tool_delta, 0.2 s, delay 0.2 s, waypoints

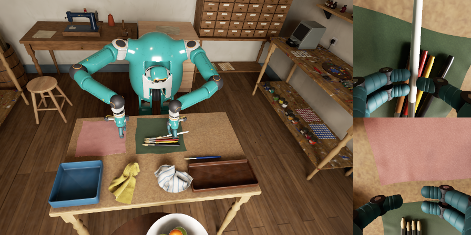R -250 914 806, 0 100 0, -13 0 99, 24, tips 0 -21 130, 12 20 131, -12 20 131. L 39 961 850, -1 100 0, 32 1 -95, 7, tips 0 14 129, 12 -11 131, -12 -11 131. Base. Camera 1000, 5 69 72, 100 -7 0

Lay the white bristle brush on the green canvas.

R500500500500500502501t500500500i500500500m500500500 L455496504499499509493t500498498i500502499m500501498 B499500500
